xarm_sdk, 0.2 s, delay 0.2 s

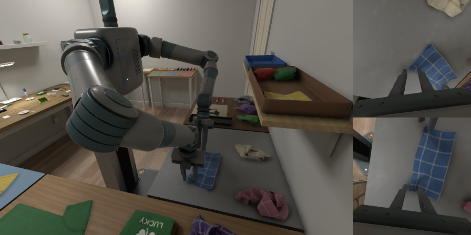R 467 -239 785, 0 16 -99, 100 0 0, 38. L 481 -14 789, 0 -34 -94, 71 -67 24, 36. Camera 591 -769 1377, -27 85 -46, 96 28 -5
right.set_servo_cartesian([467.1, -238.6, 785.3, -179.9, -9.0, 90.0])
right.set_gripper_position(251)
left.set_servo_cartesian([480.8, -13.8, 789.4, 165.7, 14.2, 43.0])
left.set_gripper_position(237)

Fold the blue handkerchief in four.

right.set_servo_cartesian([471.8, -240.8, 813.4, -179.9, -10.1, 90.0])
right.set_gripper_position(204)
left.set_servo_cartesian([485.3, -24.1, 815.8, 164.4, 13.4, 39.4])
left.set_gripper_position(197)
